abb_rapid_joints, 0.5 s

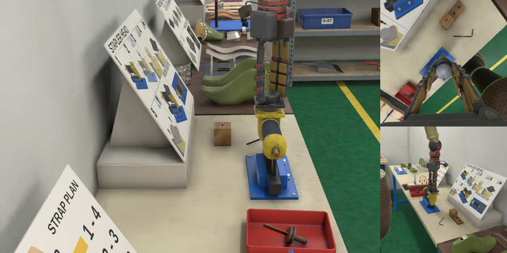R joints -11 18 36 104 0 21 -125, 496 90 989, 1 0 -100, -69 -72 -1, 46. Torso joints 395. Base. Camera 583 1171 1355, 8 -92 -39, -100 -7 -3
MoveAbsJ [-10.9,17.9,35.9,104.4,-0.2,20.9,-125.3], vmax, fine, tool0;
g_MoveTo 46.2;
Set_torso [394.5];
Set_base [0.0,0.0,0.0];

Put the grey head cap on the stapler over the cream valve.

MoveAbsJ [-10.9,18.9,36.6,103.9,-0.3,19.6,-125.2], vmax, fine, tool0;
g_MoveTo 30.0;
Set_base [0.0,0.1,0.0];
